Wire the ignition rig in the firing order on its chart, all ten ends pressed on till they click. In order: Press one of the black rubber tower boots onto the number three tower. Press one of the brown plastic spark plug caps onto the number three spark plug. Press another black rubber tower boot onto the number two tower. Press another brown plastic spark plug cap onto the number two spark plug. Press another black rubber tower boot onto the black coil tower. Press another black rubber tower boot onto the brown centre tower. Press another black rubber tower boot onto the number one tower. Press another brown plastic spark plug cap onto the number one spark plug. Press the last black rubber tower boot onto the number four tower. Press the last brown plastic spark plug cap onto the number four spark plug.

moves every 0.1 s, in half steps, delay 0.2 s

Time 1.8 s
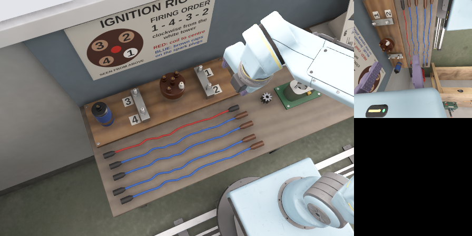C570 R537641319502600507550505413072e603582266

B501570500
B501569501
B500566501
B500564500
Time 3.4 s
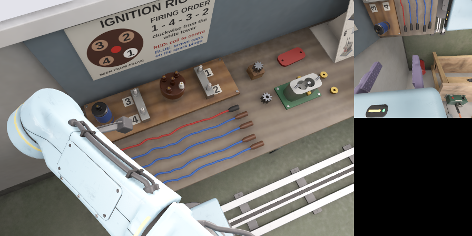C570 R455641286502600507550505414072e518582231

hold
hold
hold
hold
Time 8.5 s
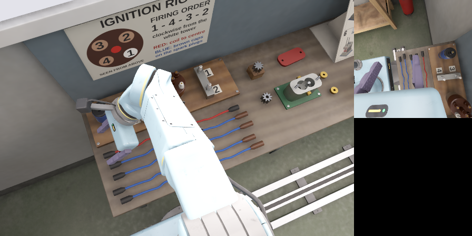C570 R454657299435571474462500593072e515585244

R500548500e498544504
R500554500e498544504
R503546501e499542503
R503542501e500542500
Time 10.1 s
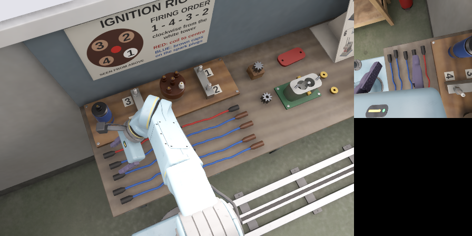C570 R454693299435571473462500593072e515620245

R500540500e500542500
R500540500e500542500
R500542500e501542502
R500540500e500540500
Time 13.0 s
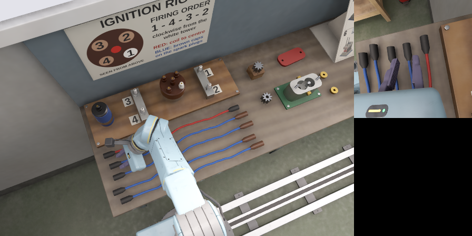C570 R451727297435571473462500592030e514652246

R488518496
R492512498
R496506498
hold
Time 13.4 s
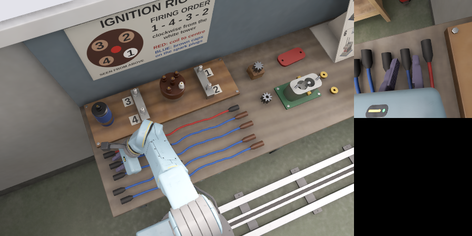C570 R447732296435571473462500592030e512653248

R499502498500500500490
R499502498500500500490
R499502498500500500490
R499502498500500500490
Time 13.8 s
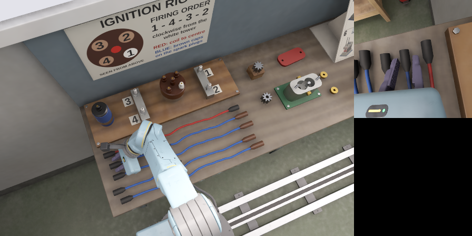C570 R447733296435571473462500592026e512653249

R499502498500500500490
R497502499500500500490
R498502501500500500491
hold
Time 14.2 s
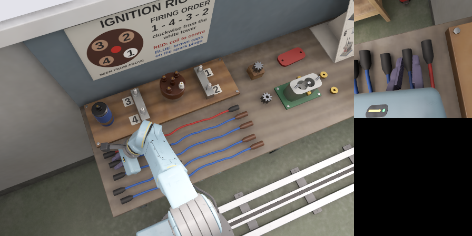C570 R447733296435571473462500592019e512653249

hold
hold
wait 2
R500480500
R500456500503500498500
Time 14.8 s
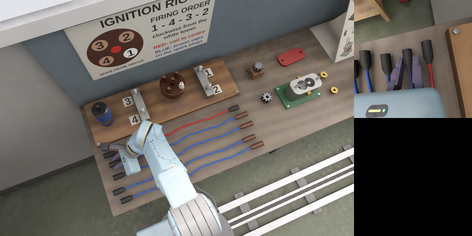C570 R447733296435571473461500592018e512653249

R501430502509500492500
R505420507513498484500
R511424512519498478500
R514436520524498474500
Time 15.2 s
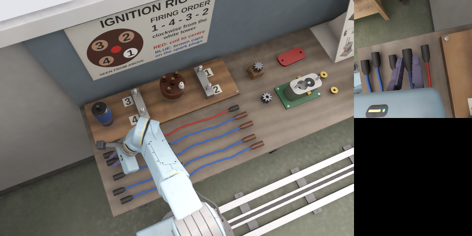C570 R447722296438575476461498592018e514652244

R514454524527498472500
R515466526526496470500
R518472526524496471500
R518474526524494471500
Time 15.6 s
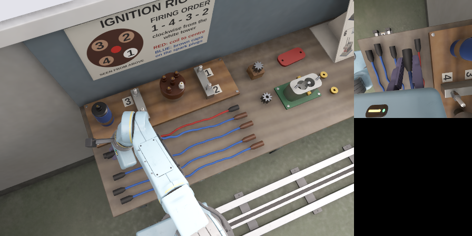C570 R450709300454588489458489590018e516651238

R519476528526494470500
R521476531525494469500
R524474535523492470500
R525472541523492470500
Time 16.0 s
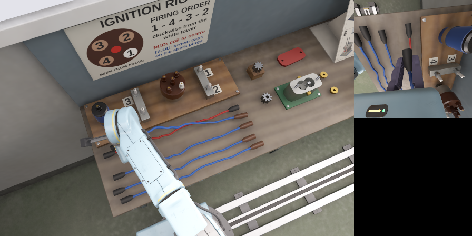C570 R454704306475597505451483586018e515651238

R529468546523492470500
R535464554523490470500
R542460565520488469500
R548460577520490469500
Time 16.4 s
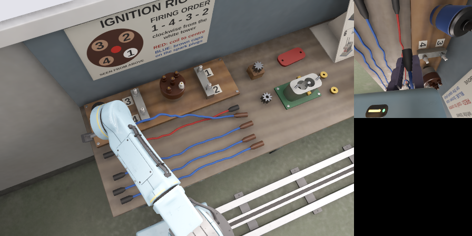C570 R460697316496598521442481579018e513651240

R553464588520490469500
R556470592519488468500
R558482596519488468500
R556490592519488468500
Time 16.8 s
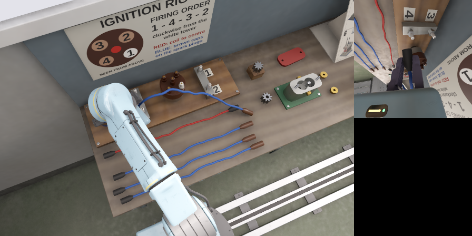C570 R471689333515592535431484571018e509653247

R552494586519486468500
R546498575516486467500
R543506570514488471500
R539516563511492478500
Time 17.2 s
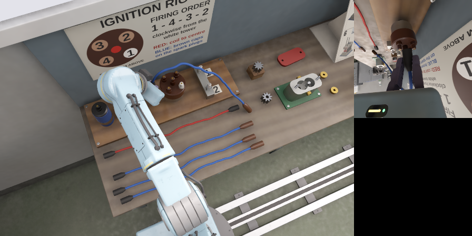C570 R482686352532581549422493562018e506656256

R528522544507496485500
R515524521503498493500
R506518508
hold
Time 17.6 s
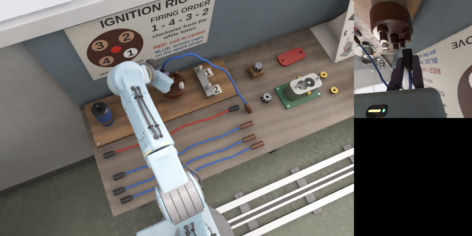C570 R489690364540572556418501558018e504658262

hold
hold
R499502503503498498500
R497504507505498497500
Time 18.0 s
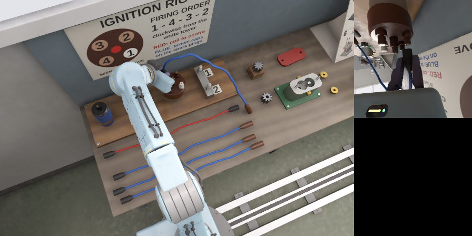C570 R489691364540572556418501558018e504658262

R498508504504500499500
R499510503
R501510502502500499500
R501514502
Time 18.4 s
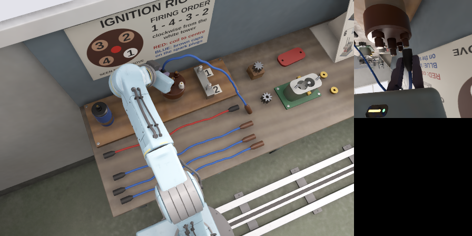C570 R489693365541570558418500557018e504658262

R500514500
R500514500
R500518500
R500522500
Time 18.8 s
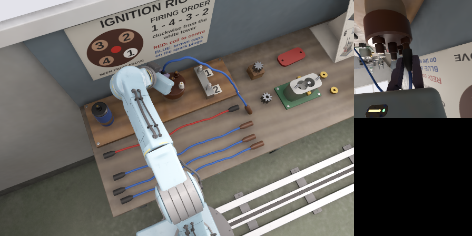C570 R489695365541570559418500557018e504658262

R501524502
R501530502
R501534502
R501532502
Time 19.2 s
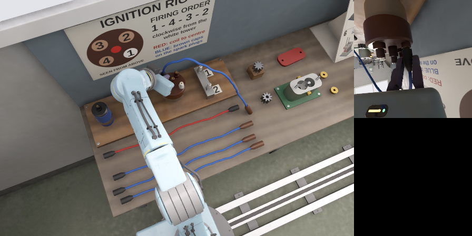C570 R489697365541569560418500557018e504658262

hold
hold
R501520502
R501508502
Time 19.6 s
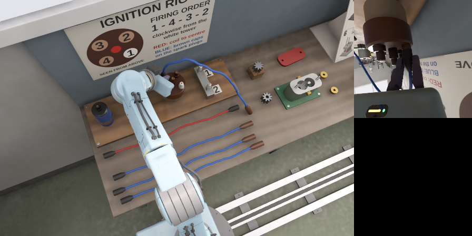C570 R489698365541568561417500556018e504658261

R500502500
R500496500
R500494500
hold
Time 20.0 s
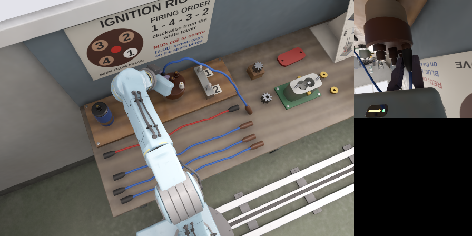C570 R489698365541569559418500557018e504658262

hold
hold
hold
R500496500500500500510
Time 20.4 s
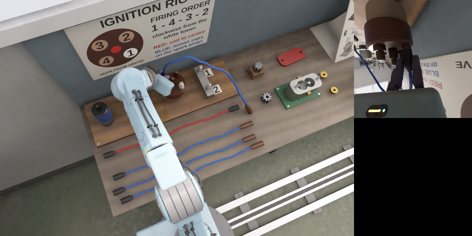C570 R489698365541570558418500557018e504658262

R500498500502500499505
hold
hold
hold
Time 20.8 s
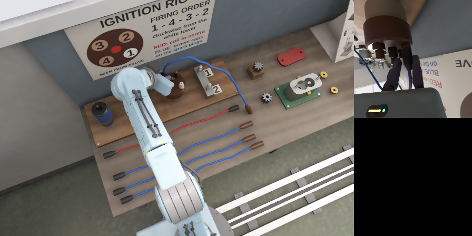C570 R489697366541570559418500557023e504658262

hold
hold
R490490490
R481474476
R482456459497496499500
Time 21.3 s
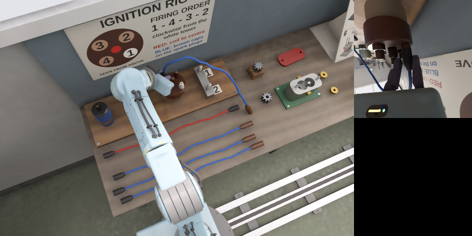C570 R489697365541570559418500557023e504658262

R494456448494492499500
R529478451492484496500
R566510462487476492500
R586532473486472490500
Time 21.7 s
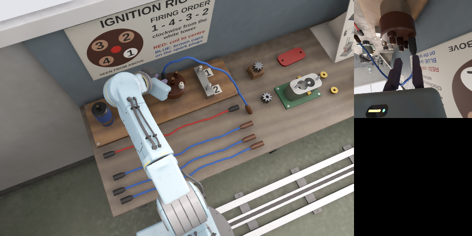C570 R487689356539571559415502553023e505656256

R583542477486470490500
R583548480483470490500
R584546481483470490500
R583544480484470491500
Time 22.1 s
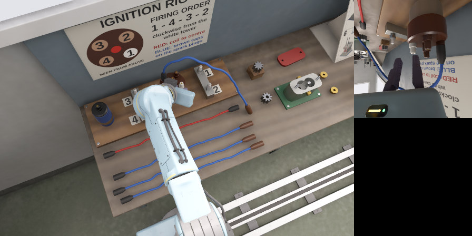C570 R505696350532574559407514533023e515652245

R583538480486470490500
R583532480486470490500
R583526480483470490506
R583518480483470490500
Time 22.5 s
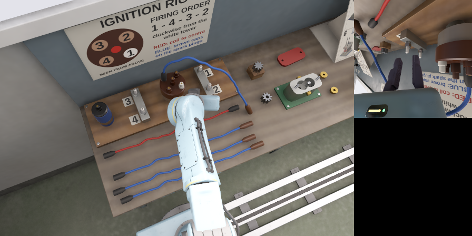C570 R523705346524579557403523509023e520650238

R586512480485470489500
R585510478486470490500
R583510480484468491500
R584514481483468490500
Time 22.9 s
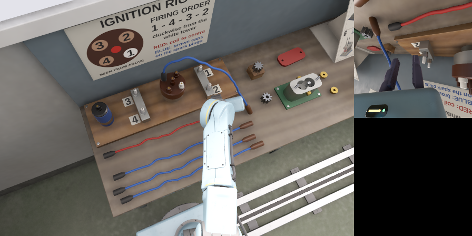C570 R541709342518583552406530485029e523650236

R582522485485470489500
R570534493489478491500
R557544502494484495500
R537540508496490498500
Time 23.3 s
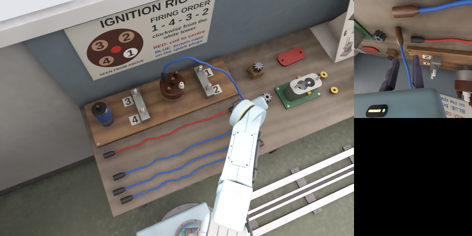C570 R559713338513588546414533461029e525651239

R517530510
R503514508
R499506503
hold
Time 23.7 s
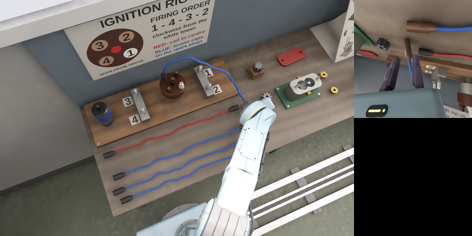C570 R566721340512589545417534455029e527652246

hold
R502510506502500499500
R505522514503498501500
R505532518503498501500
R505532518503500501500
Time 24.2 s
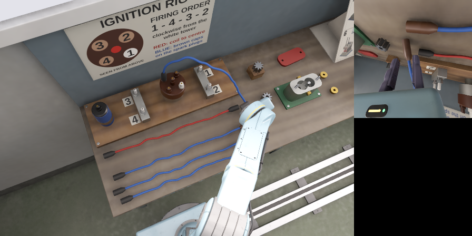C570 R566722341512588545417534456029e527652247

R504530517503500501500
R505524514
R502516511
R500512507
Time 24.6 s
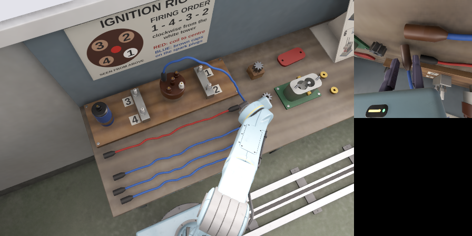C570 R567728345511588547417535456029e528653253

hold
hold
R500500500500500500471
hold
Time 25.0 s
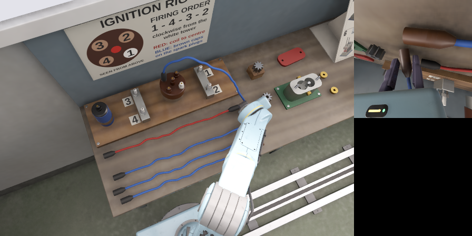C570 R567731346512587547417535456029e528654255

hold
hold
hold
hold
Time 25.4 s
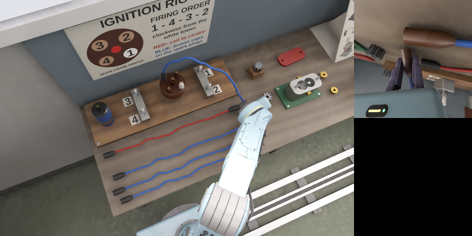C570 R567731346512587547417535456019e528654255

hold
hold
R496482501
R488460501499500503500
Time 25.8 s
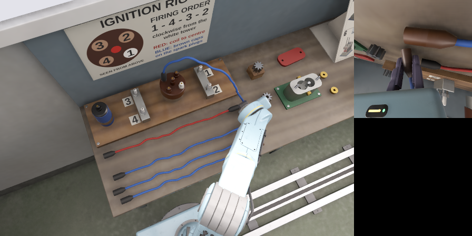C570 R567731346512587547417535456018e528654255

R466442499505502507500
R439440496508504512500
R422438481510504518500
R420440465510504522500
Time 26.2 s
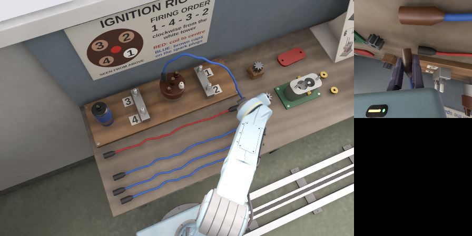C570 R562722346509587549416533457018e527653251

R423440451512504521500
R427440446512504521500
R428440445512506521500
R423444448510506522500
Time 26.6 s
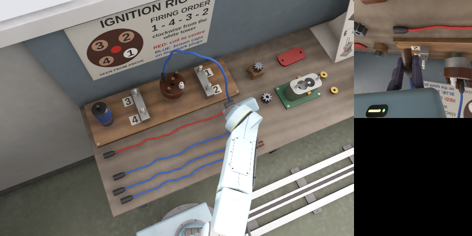C570 R545709338498583556410523463018e525650235

R411452466511504524500
R402460487513504523500
R397476512512506521500
R397488530511506519500
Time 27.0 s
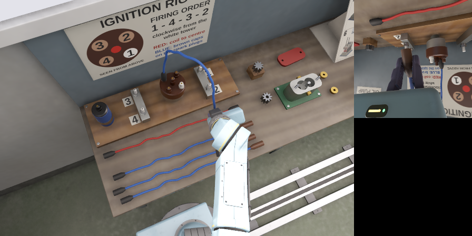C570 R527697329487576563406511468018e526650217

R400498545509504516500
R402504552507502510500
R408510556503500505500
R409510558502500503500
